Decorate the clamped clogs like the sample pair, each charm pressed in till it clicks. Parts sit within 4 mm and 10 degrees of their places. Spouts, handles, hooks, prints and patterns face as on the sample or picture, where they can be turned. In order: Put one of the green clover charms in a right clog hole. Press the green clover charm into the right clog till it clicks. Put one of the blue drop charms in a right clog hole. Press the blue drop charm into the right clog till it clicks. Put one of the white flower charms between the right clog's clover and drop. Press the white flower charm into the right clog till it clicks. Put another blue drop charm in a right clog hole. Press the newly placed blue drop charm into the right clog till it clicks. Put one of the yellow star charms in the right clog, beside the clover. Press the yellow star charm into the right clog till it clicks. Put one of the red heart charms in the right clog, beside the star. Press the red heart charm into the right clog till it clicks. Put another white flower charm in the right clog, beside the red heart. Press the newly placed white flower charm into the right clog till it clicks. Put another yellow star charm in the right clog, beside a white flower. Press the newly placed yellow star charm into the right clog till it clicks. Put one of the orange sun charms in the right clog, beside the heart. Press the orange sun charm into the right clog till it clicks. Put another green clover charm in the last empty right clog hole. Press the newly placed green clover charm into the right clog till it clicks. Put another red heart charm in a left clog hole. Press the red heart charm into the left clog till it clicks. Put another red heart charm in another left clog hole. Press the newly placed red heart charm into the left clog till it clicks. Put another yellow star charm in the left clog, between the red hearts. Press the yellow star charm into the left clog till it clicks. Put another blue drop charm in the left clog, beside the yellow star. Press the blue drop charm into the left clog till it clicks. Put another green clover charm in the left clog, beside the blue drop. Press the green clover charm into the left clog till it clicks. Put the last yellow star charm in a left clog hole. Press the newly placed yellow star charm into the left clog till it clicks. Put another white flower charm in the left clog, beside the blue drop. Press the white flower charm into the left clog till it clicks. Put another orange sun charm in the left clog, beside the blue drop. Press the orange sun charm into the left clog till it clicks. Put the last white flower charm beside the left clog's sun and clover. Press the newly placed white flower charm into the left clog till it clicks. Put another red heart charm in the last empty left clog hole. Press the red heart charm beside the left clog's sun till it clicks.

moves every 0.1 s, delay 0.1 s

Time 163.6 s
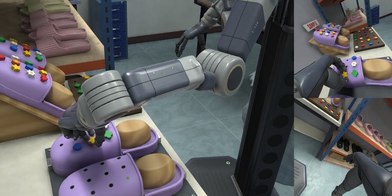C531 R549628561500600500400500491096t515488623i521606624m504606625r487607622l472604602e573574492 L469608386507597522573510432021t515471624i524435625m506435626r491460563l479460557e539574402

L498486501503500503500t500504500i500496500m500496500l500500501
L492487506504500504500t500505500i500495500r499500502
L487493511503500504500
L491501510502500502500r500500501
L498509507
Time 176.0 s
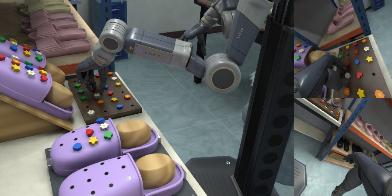C531 R549628561500600500400500491096t515488623i521606624m504606625r487607622l472604602e573574492 L459619463500600500575500433025t515473625i523433625m506433626r490459566l479461560e549589432

hold
L501505501
L501511501t500494500i500504500m500505500
L501511500i500505500m500506500
L501507500t500494500i500505500m500506500
Li500505500m500506500
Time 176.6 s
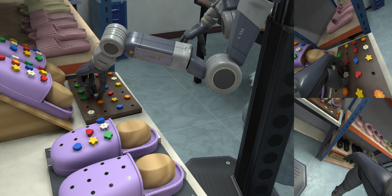C531 R549628561500600500400500491096t515488623i521606624m504606625r487607622l472604602e573574492 L459623463500600500574500433018t515469625i523436625m506437626r490459566l479461560e550590432

Lt500499499i500505500m500501499
Lt500496499i500501500m500502499
Lt501491498i500502499m500504498r500500499l500500499
Lt501487496i499503498m500506498r500500497l500500497
Li499504498l501500497
Li499505499m499506498r500500497
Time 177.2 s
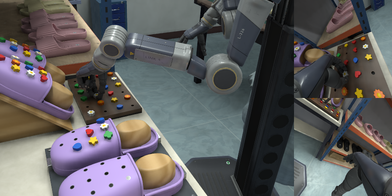C531 R550628561500600500400500491096t515488623i521606624m504606625r487607622l472604602e573574492 L459623463500600500575500433014t515467625i524439625m507439626r490459564l479461558e550590432

L501498501i499505499r500500497l501499497
L501496501
L501492500r500500497
L501486500r500500497l500500498
L500477497501498499500e492497494
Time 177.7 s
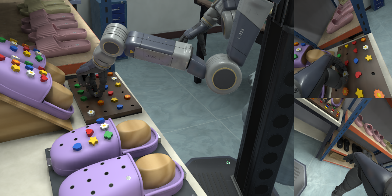C531 R549628561500600500400500491096t515488623i521606624m504606625r487607622l472604602e573574492 L459621463500600500575500433013t515467624i523438626m506439626r491460560l479460554e550590432

L500470492501497498500t500489497m500507497r499499497l500500498
L499471478501498498500
L498476463501498498500
L498481454501497497500r500499499l500499499
L498484452501497497500
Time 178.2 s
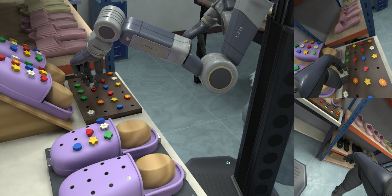C531 R549628561500600500400500491096t515488623i521606624m504606625r487607622l472604602e573574492 L458606448504600502578498437013t515467624i523439626m506440626r490459557l479460552e544587427

L498487451501498498500
L498489451501498498500r500499499l500499499
L498491452500497497500
L498492452500497497500
L498492451500498498500
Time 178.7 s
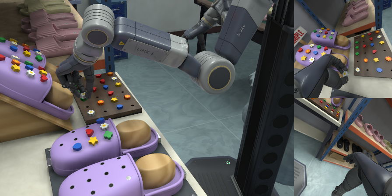C531 R549628561500600500400500491096t515488623i521606624m504606625r487607622l472604602e573574492 L457601424508600504580495441013t515467624i523439626m506440626r490458556l478458551e540583420

L498493451500498498500
L498496451500497498500
L499498452500497498500
L500504458500497497500
L501510468500498498500
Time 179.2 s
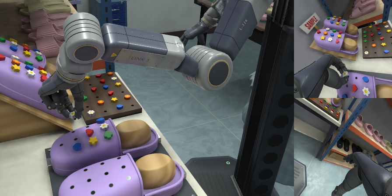C531 R549628561500600500400500491096t515488623i521606624m504606625r487607622l472604602e573574492 L456600394513599505583492445013t515467624i523439626m506440626r490457556l478458550e533573407

L502512483500498499500
L502511496
L502506501
hold
hold
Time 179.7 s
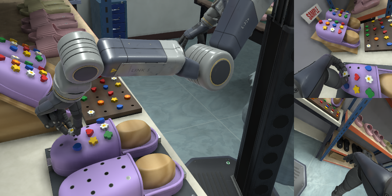C531 R550628561500600500400500491096t515488623i521606624m504606625r487607622l472604602e573574492 L456605390514599506584491447013t515467624i523439626m506440626r490457556l478458550e534572405

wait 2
L501499502
hold
L501499502500500499500
hold
L501499501500500500500
Lt499490498i499506498
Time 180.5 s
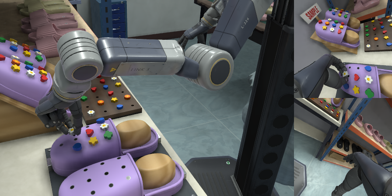C531 R549628561500600500400500491096t515488623i521606624m504606625r487607622l472604602e573574492 L457605390515599506584490447013t515467624i523439626m506440626r490457556l478458550e533572405

L501501501t499491498m500506498
L502504500t499492498i500505498m500505498l500500501
L503506500t500492498i500503499r500500501
L502506501m500504498
L502505501t501492498r500500502l501501501
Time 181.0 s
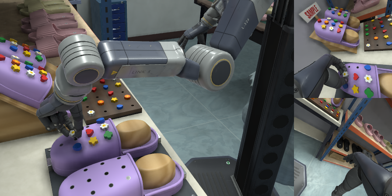C531 R549628561500600500400500491096t515488623i521606624m504606625r487607622l472604602e573574492 L457607390515599506584491447014t514468625i524440625m506440626r490458556l478458551e534573406

L502503501t501493498i499502499l501501501
L501502501t500496499i500501499m500502499
L501502501t499500500i500501500m500500501r500500499l499499499
Lt500501500i500499500m500499500
L501499501t500503500i500497500m500497500
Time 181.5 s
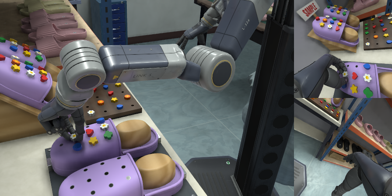C531 R549628561500600500400500491096t515488623i521606624m504606625r487607622l472604602e573574492 L457609390515599506584491447015t514469625i524439625m506439626r490458557l478458552e535574406

L501498501t500504500i500496500m500496500
Lt500505500i500495500m500495500r500501502l501501502
Lt500502499i500498500r500500504l501501503
Li500499500r500501504l501502505
Lr500503504l500501502
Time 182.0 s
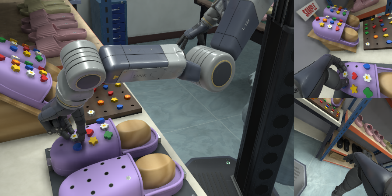C531 R549628561500600500400500491096t515488623i521606624m504606625r487607622l472604602e573574492 L457609390515599506584491447025t514474625i524434625m506433626r490458559l478459553e535574406

L500495501500499501500t501499500r500502504l501502503
L498489501502499503500l501501503
L493488504503500504500t501503500i500497500m500497499r500500502l501501504
L486492509502500505500r500500502l500500502
L487500511502499504500t500503500l500500501
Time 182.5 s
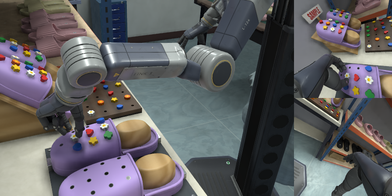C531 R550628561500600500400500491096t515488623i521606624m504606625r487607622l472604602e573574492 L456606391511599509585495447025t515473624i524433625m506433626r490460564l479461558e534573406

L495508507m500499500r500499501l500500501
L502515503r500499501
L505522502
L506526502
L505525503
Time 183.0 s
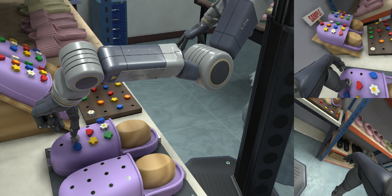C531 R550628561499600500400499491096t515488623i521606624m504606625r487607622l472604602e573574492 L452608393506599510585500448030t516475623i524431625m506430625r490460566l479461560e534574408

Lt498503502
hold
Lt498505503
L502514503
L499494501
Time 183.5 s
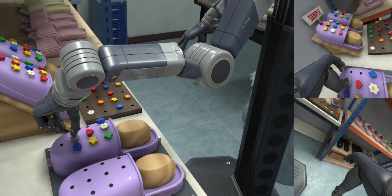C531 R550628561499600500400499491096t515488623i521606624m504606625r487607622l472604602e573574492 L452608393508599509585498448028t516474623i524431625m506430625r490460566l479461560e533573407

L499479504501500501500t500502501i500501500m500501500
L502469510500499503500t501495499i499503500m500503500r500500499l500500499
L507474526499499502500t501489497i499505499m500505499r500500497l501500497
L508486543499499501500t500497499i500502500m500502500r499500500l501500500
L506496553499499501500t500498500r500500501
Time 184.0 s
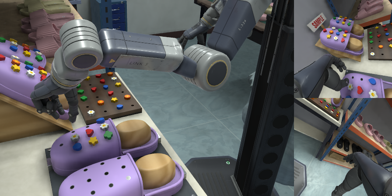C531 R550628561500600500400500491096t515488623i521606624m504606625r487607622l472604602e573574492 L453598401507599509586499449021t515470623i523435625m506434625r490460564l479461558e535577412

L503502555499498501500t500496500i500501500m500501500r500500499l500499500
L500504555498498501500t500501500i500499500m500500501r500500501l500500501
L500505555t500503501i500500501
L500505555499499501500i500499501l500500501
L499505555499499501500
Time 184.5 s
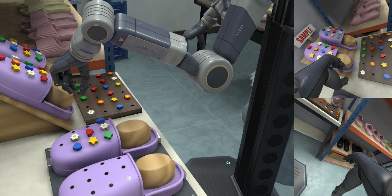C531 R549628561500600500400500491096t515488623i521606624m504606625r487607622l472604602e573574492 L454599428505600506587499451021t515470624i524434625m506434626r490460566l479461560e539583422

L498506555499499501500
L498506554499499501500
L498506554499498501500
L498506554499498501500
L497506554499499501500
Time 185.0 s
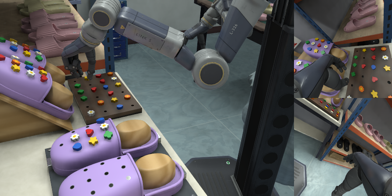C531 R549628561500600500400500491096t515488623i521606624m504606625r487607622l472604602e573574492 L452602458504600504588499453024t515473625i523434626m506434626r490460566l479461560e540585431

L495506554499499502500e490495512
L494507553499499502500
L491508552499499501500
L491516543499498501500
L492527526499498502500
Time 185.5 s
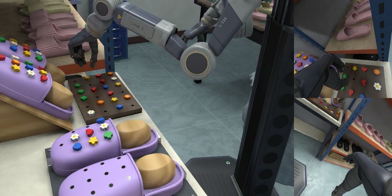C531 R549628561500600500400500491096t515488623i521606624m504606625r487607622l472604602e573574492 L449607487502600502589499455024t515472625i523434626m506434626r490460566l479461560e534582439

L495529511499499502500
L499522502
L501513499
hold
hold
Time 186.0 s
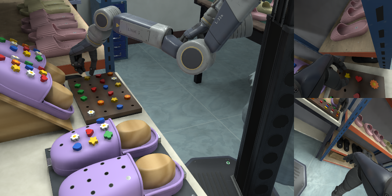C531 R549628561500600500400500491096t515488623i521606624m504606625r487607622l472604602e573574492 L446619495500600500590500457024t515472625i523434626m506434626r490460566l479461560e534582442

hold
hold
hold
L501499498
hold
hold
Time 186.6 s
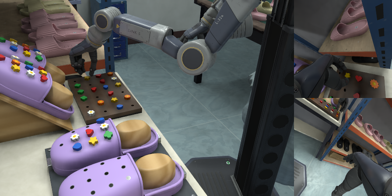C531 R549628561500600500400500491096t515488623i521606624m504606625r487607622l472604602e573574492 L446619494500600500590500457024t515472625i523434626m506434626r490460566l479461560e534582442

hold
L500506500
L500512500t500494500i500506500m500505500
L501511500m500506500
L501506500t500494500i500507500m500506500
Lt500494500i500507500m500506500
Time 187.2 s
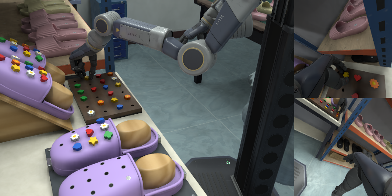C531 R549628561500600500400500491096t515488623i521606624m504606625r487607622l472604602e573574492 L446623494500600500590500457016t515469625i524438626m506437626r490460566l479461560e535582442

L502501500t500498499i500502499m500502499
Lt501493497i499503498m500503498r500500499l500500499
Lt502488495i499504497m500504497r500500497l500500497
Lt501488496l501500497
Lt501490497r500500497
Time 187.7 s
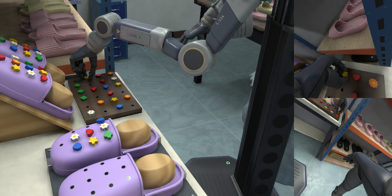C531 R549628561500600500400500491096t515488623i521606624m504606625r487607622l472604602e573574492 L446623494500600500590500457012t515467624i524440625m507440625r490460565l479461559e535583442

Li499505499r500500497l501499497
L500498500
L500496500r500500497
L501491500i499506498r500500497l500500498
L501485500500499500500
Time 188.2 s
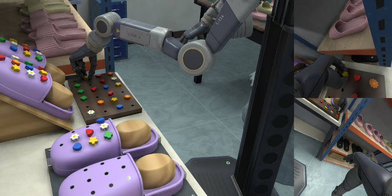C531 R549628561500600500400500491096t515488623i521606624m504606625r487607622l472604602e573574492 L446622494500600500590500457011t515466624i524440626m507440625r490460560l479460554e535582442

L502475500499495499500r500499497l500500498
L504467497499491498500
L508467483499490498500
L512473466498490497500r500499499l500499499
L512482455498489497500
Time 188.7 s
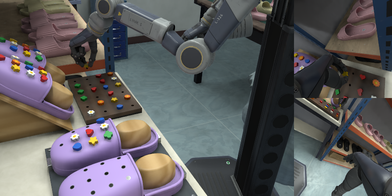C531 R549628561500600500400500491096t515488623i521606624m504606625r487607622l472604602e573574492 L448608489503600499595497469011t515467624i524441625m507440625r490459557l479460552e534582442

L509488449498489497500
L507492447498490497500r499499499l500499499
L506492447498490497500
L505492448498489497500
L504491448497489498500
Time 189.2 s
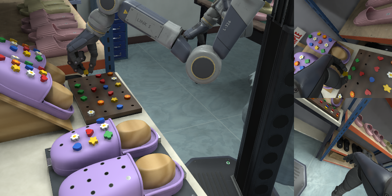C531 R549628561500600500400500491096t515488623i521606624m504606625r487607622l472604602e573574492 L453601458509600497599491491011t515467624i524441625m507440625r490458556l478458551e539585435

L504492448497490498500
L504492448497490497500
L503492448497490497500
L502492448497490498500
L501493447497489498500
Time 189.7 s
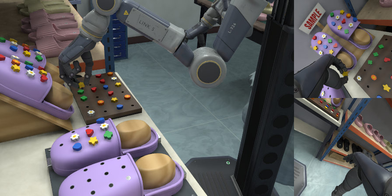C531 R549628561500600500400500491096t515488623i521606624m504606625r487607622l472604602e573574492 L454598432514599494599487509011t515467624i524441625m507440625r490458556l478458551e539584430

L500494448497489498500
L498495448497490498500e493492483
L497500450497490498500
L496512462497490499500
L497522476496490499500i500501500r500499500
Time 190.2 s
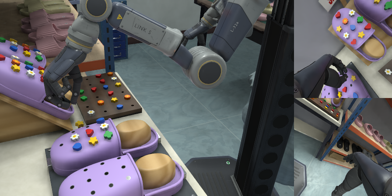C531 R549628561500600500400500491096t515488623i521606624m504606625r487607622l472604602e573574492 L453597404519598493594484530000t516458622i523445624m507444623r490458556l478458551e535580422

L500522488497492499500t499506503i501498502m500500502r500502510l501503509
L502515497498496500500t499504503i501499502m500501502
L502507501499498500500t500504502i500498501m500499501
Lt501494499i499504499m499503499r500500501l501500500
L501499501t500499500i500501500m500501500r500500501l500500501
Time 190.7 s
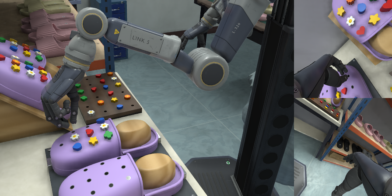C531 R550628561500600500400500491096t515488623i521606624m504606625r487607622l472604602e573574492 L453605399521597492590484540002t515461624i523444625m506444625r490460565l479461559e537581422

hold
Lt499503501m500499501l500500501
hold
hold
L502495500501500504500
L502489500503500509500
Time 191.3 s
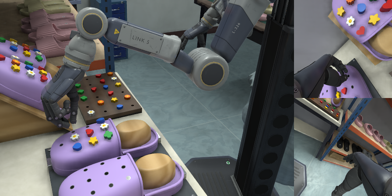C531 R549628561500600500400500491096t515488623i521606624m504606625r487607622l472604602e573574492 L453605399521597492590484540002t515462624i524445626m506445625r490460566l479461560e537581422

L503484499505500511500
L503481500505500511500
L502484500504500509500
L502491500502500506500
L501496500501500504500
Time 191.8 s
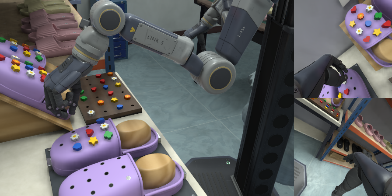C531 R550628561500600500400500491096t515488623i521606624m504606625r487607622l472604602e573574492 L453597399502600499592498539002t515462624i524445626m506445625r490460566l479461560e542585423

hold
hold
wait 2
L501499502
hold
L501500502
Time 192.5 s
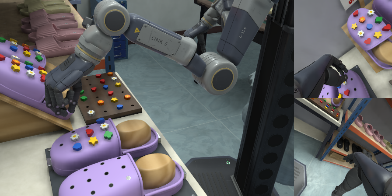C531 R549628561500600500400500491096t515488623i521606624m504606625r487607622l472604602e573574492 L453597399500600500592500539002t515462624i524445626m506445625r490460566l479461560e543585423

hold
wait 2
Lt500503501i500495501m500501499
Lt499515503i500481504m499509490
Lt500529503i497468503m499516471
Lt501540499i493462498m500513461
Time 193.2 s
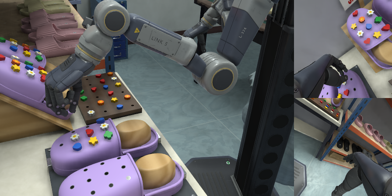C531 R549628561500600500400500491096t515488623i521606624m504606625r487607622l472604602e573574492 L453597399500600500592500539008t515466626i524438628m506447623r490460566l479461560e543585423

Lt502530498i494473496m501502462
Lt500524495i494484496m501497479
Li497487496
Li498491497m500499497
hold
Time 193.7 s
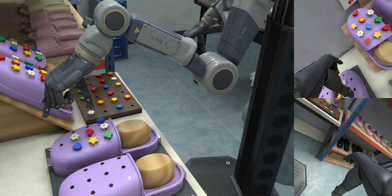C531 R549628561500600500400500491096t515488623i521606624m504606625r487607622l472604602e573574492 L453597399500600500592500539065t515509624i516401626m506457577r490460566l479461560e543585423

L503499504501500500500t500487502i499509501m500499498
L507499510502500501500t500482502i499512501
L509499514503500501500t500484501i500510500
L510499515503500501500t500489500
L511499517503500501500t500489500i500506499
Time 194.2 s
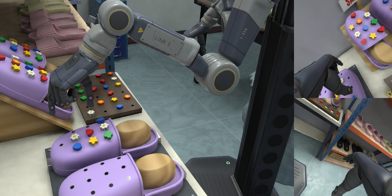C531 R549628561500600500400500491096t515488623i521606624m504606625r487607622l472604602e573574492 L455597403499600503592500539048t515496625i515409627m506456574r490460566l479461560e545586425

L512499519503499502500t500486500i500511500
L513500521503500501500i500512500
L513500522503500501500t500491500i500511500
L512501522503500501500t500497500i500508500
L511503522503500501500t500498499i500505499m500500499r500500499l500500499
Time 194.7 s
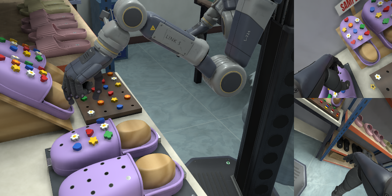C531 R550628561500600500400500491096t515488623i521606624m504606625r487607622l472604602e573574492 L461597413496600508592500539026t515480625i515422626m506456574r490460566l479461560e551590429

L510505522503500501500t500499500i500503500m500500501r501500500l501500500
L509505522503500501500t500499500i500503500m500500501
L508509519503500501500t501495499i501506499m500500499r500500499l500500499
L505516513503500501500t500499500i500501500m500500499r499500500l499500500
L503520510503500502500t500495499i500504499l500500499
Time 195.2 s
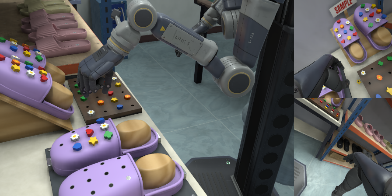C531 R550628561500600500400500491096t515488623i521606624m504606625r487607622l472604602e573574492 L466602426494599514592500540017t515476624i516431625m506457574r490460565l479461559e560593433

L503521509503499502500t500500501i499500501m500500501r500500501l500500501
L502521507503499501500t500498500i500502500l501500500
L501520503503500501500t500502500i500499500
L501519501503500502500t500501500
L501519500
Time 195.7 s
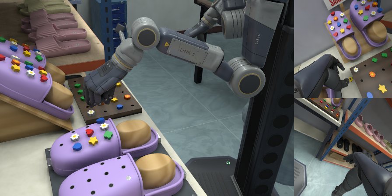C531 R550628561500600500400500491096t515488623i521606624m504606625r487607622l472604602e573574492 L467612429492598519592500540016t515474624i516431625m506457574r490460566l479461559e566594435

L501516499502500501500
L501511500502500501500
L501506500
L501505500501500501500
L501504500
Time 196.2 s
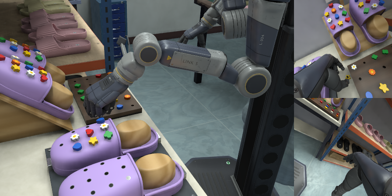C531 R549628561500600500400500491096t515488623i521606624m504606625r487607622l472604602e573574492 L467620429490597523592500540017t515476624i516430625m506457574r490460566l479461559e571594436

hold
hold
hold
L501505501
L502511501
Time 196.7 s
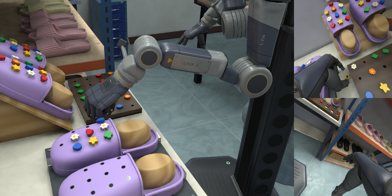C531 R549628561500600500400500491096t515488623i521606624m504606625r487607622l472604602e573574492 L467622429489597524592500540017t515476624i516430625m506457574r490460566l479461559e571594436

L502512500
L501511500
L500508500
L501506501t500496500i499502500
L501503501t500495500i499503500
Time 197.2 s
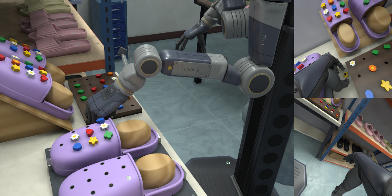C531 R549628561500600500400500491096t515488623i521606624m504606625r487607622l472604602e573574492 L467627429490597524592500540017t515476624i516430625m506457574r490460566l479461559e573594437

L501502500
Lt500496500i500504500
Lt500496500i500504500
Lt500496500
Lt499495500i500504500
